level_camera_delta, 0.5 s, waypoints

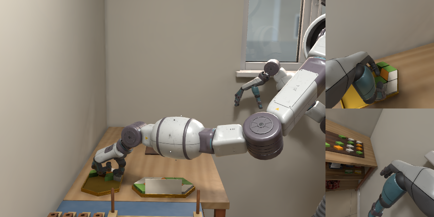R 502 381 2019, 0 100 0, -83 0 56, 119, tips 21 -14 152, 30 130 154, 6 130 155. L -207 541 1333, 1 93 37, 100 0 -1, 13, tips 25 -34 134, 27 -79 136, 9 -55 79. Base. Camera 1384, 0 20 98, 100 -1 0

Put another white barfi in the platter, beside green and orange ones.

R501500500499500500500t500500500 L540480550501498500507t500503500i499494500m500501511 B500499500
